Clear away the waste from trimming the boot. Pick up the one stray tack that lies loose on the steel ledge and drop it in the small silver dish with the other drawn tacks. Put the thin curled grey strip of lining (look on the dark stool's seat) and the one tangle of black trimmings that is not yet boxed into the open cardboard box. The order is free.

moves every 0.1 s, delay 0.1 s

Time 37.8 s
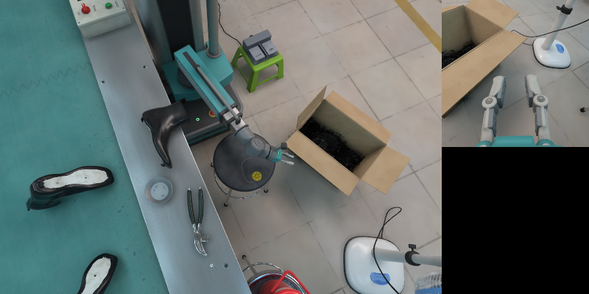C572 R581806335591535478485479403022e525789366

R455501479513513497500
R455502480512513497500
R454503480512513498500
R453504480512514498500
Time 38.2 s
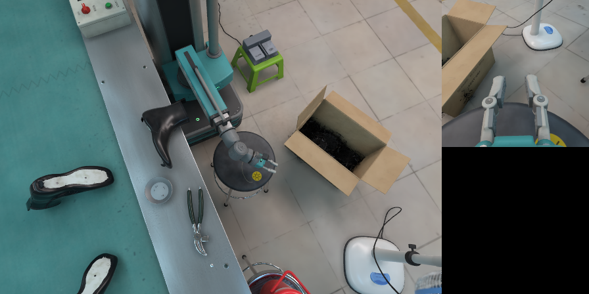C572 R561807326588536468466498406022e509789364

R453507479511514500500
R454510480511512502500
R462513483508509505500
R473515487505506508500
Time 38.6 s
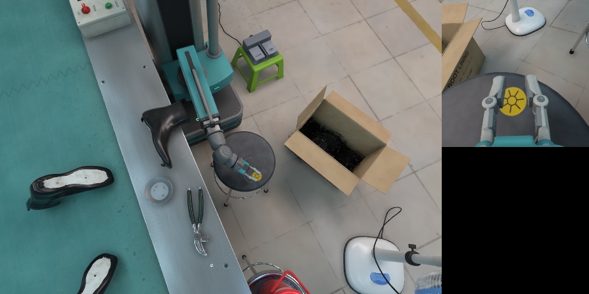C572 R541810317580543459449514415022e495789361

R485513492503503509500
R494510497501500507500
R499505499500499504500
hold
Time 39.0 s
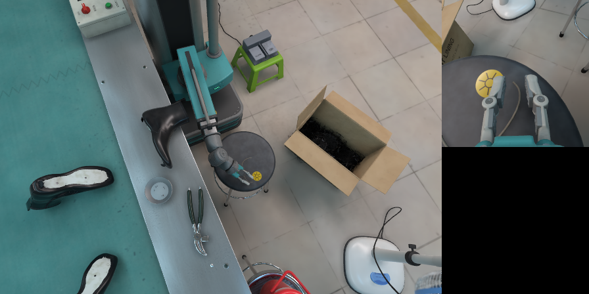C572 R535815315574552458445512417022e491789359

hold
hold
R499504501500503503500
R498508502500505507500
R498510503501505508500
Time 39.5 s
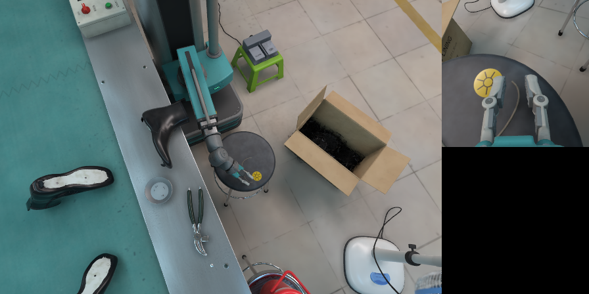C572 R535816315572554457444510418022e492789359

R498510502501504509500
R499509501500501508500
R499508501501499507500
R499506500501499506500
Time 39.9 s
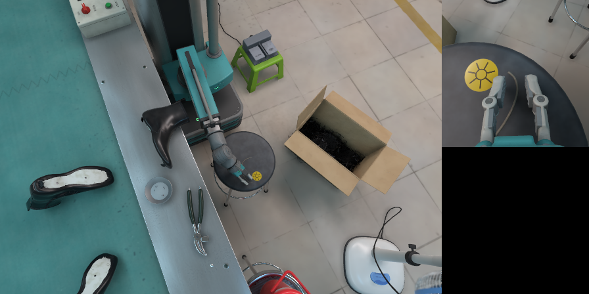C572 R534820316563563454439503421022e495789361

R500504500500499504500
hold
hold
R500501500500500501490
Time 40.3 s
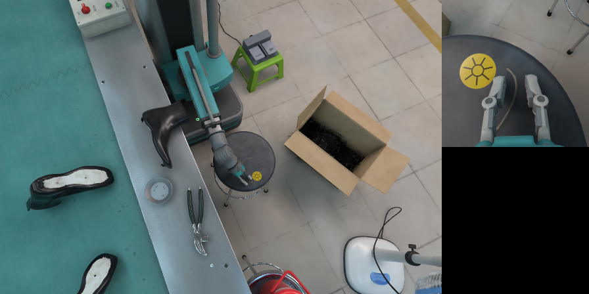C572 R534821316559566455440500420022e496789361

R500501500500500500490
R500501500500500500490
R500501499500500501482
hold
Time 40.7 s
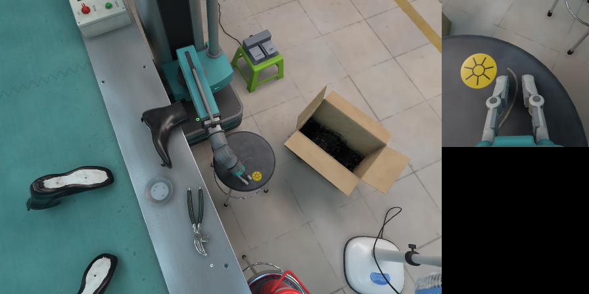C572 R534821316560566455439500420013e496789361

hold
hold
hold
R500500499
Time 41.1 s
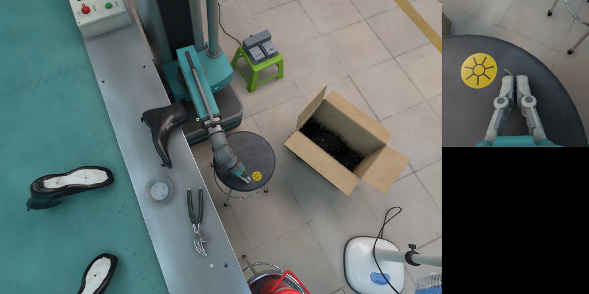C572 R534821316560566455440500420002e496789361

R500495499e500494499
R500487499e500486499
R500478500e499480500
R500473500e498478501
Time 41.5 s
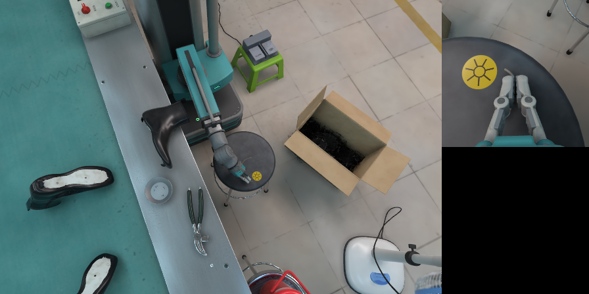C572 R534819316559567455440499420002e496786361

R500471500e498478502
R500474500e499479501
R500474500e499479501
R500474500e499479501
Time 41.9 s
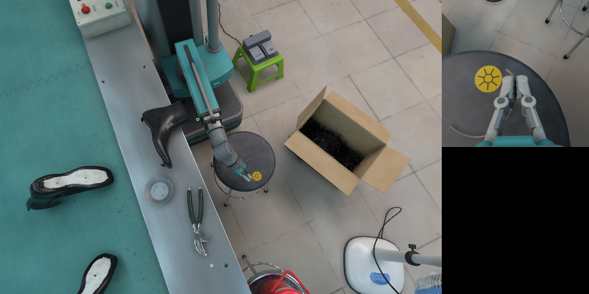C572 R534808316560565454440499420002e496776361

R500477500e500479500
R500484500e501482499
hold
hold
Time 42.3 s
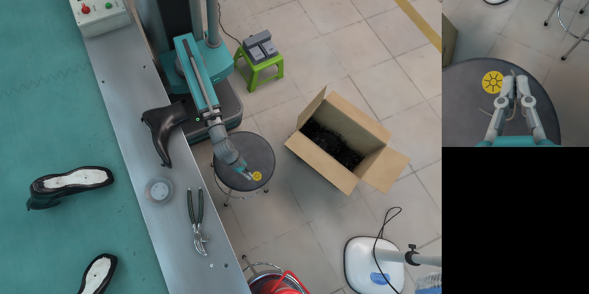C572 R534799316559566454439499420002e496767361

hold
hold
hold
hold
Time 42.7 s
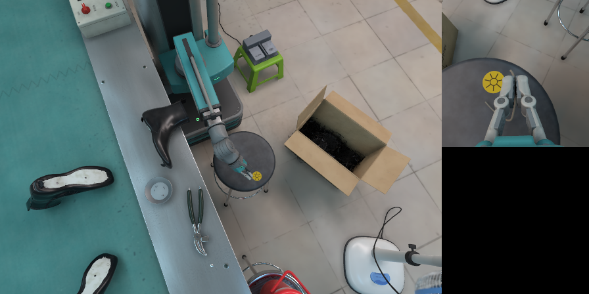C572 R534799316559567455440499420002e496767361

hold
R504495501499501496500
R510490502499502491500
R519485504500502486500
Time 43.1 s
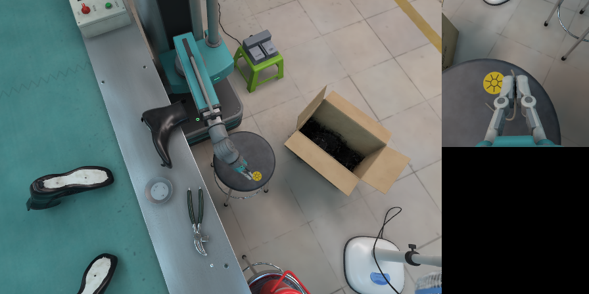C572 R534799316560566454439500420002e496767361

R527481506500502483500
R536481511501500483500
R542482515503498484500
R546485517504496486500
